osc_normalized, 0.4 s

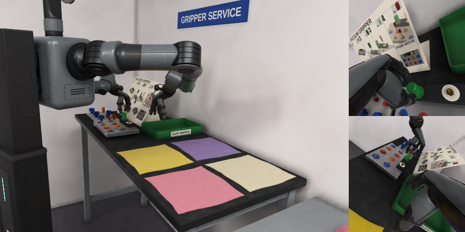R 488 -136 147, -1 1 -100, 34 94 1, 96, tips 17 -13 122, 29 106 123, 6 107 125, -18 107 121. L 544 183 111, 5 0 -100, -98 -17 -5, 36, tips 17 -20 123, 26 -73 125, 6 -73 124, -13 -40 65. Base. Camera -471 -973 452, 77 59 -24, 62 -79 4

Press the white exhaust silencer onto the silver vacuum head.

[0.000, 0.000, 0.000, 0.000, 0.000, 0.000, -1.00, 0.000, 0.000, 0.000, 0.000, 0.000, 0.000, 0.000, 0.000, 0.000, 0.000, 0.000, 0.000, 0.082, 0.210, 0.178, 0.002, 0.012, 0.015, 0.25, 0.000, 0.000, 0.000, 0.000, 0.000, 0.000, 0.000, 0.000, 0.000, 0.001, 0.004, 0.007, 0.000, 0.000, 0.000]
